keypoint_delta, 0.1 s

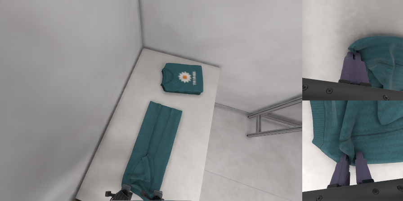R 30 988 -278, 0 100 0, 31 0 95, 17. L -157 979 -245, 0 100 0, 31 0 95, 3. Base. Head 0 69. Camera 1005, 0 93 36, 100 0 0

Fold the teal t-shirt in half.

R501503501502500505498500494 L500500500499500496501500504 B500500500
